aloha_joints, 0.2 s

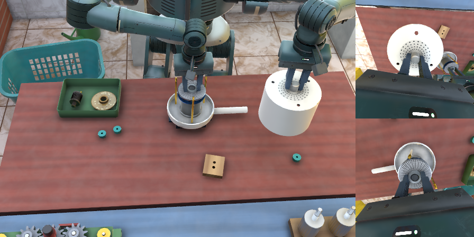R joints 106 10 -99 105 -76 81 -99, 353 35 159, 0 0 -100, 21 -98 0, 30. L joints 118 51 -94 87 -73 109 -143, 469 300 324, 0 1 -100, -2 -100 -1, 21. Torso joints 354. Base. Camera 1194 72 1053, -62 -6 -78, -11 99 1
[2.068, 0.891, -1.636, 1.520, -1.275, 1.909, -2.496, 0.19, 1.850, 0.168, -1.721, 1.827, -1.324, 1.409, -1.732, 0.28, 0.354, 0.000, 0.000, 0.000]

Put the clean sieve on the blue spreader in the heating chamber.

[2.069, 0.890, -1.635, 1.519, -1.275, 1.910, -2.496, 0.14, 1.843, 0.167, -1.727, 1.829, -1.333, 1.403, -1.730, 0.23, 0.355, 0.000, 0.000, 0.000]
